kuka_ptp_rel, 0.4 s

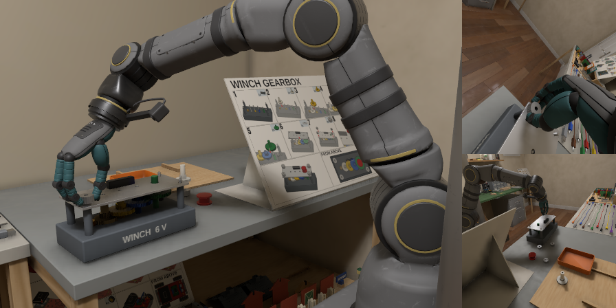R joints -35 20 -15 87 43 66 -86, 439 268 100, 1 -2 -100, -3 100 -2, 15, tips 13 26 104, 19 54 105, 5 53 105. Torso joints 387. Base. Camera -160 508 290, 73 -65 -20, -67 -75 -1

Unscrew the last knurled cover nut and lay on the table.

PTP_REL {A1 -4.54, A2 -8.07, A3 -2.82, A4 11.61, A5 -0.36, A6 -15.06, A7 14.19}
GRIP(16.4)
SET_thumb({thumb_x 0.1, thumb_y -14.6, thumb_z 4.4})
SET_index({index_x 0.9, index_y 7.7, index_z 1.9})
SET_middle({middle_x -0.1, middle_y 6.8, middle_z 2.1})
